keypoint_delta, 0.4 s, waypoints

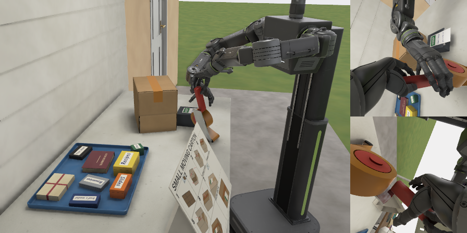R 129 534 1414, -34 43 -84, 93 2 -37, 81, tips 12 -10 103, 18 89 104, 3 90 105, -11 90 102, -23 86 87. L 119 473 1405, -27 94 -23, 64 0 -77, 16, tips 15 -24 104, 24 -52 105, 3 -53 105, -10 -53 102, -23 -48 92. Base. Camera 746, 1 40 92, 100 -1 0

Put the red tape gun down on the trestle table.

R523473557506499497498499501t500500500i500500500m500500500l500502499 L475508468512507526528507501t501465483i493521491m501511495r500505499l500500500 B500500500
